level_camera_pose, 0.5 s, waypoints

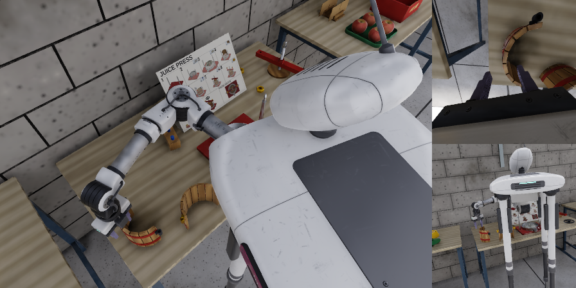R -301 917 339, 0 100 2, 49 -1 87, 54. Base. Camera 1806, 0 81 59, 100 0 0
R425729335500600502549499587054 B500500500

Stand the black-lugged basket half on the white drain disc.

R427742335500600502548499588039
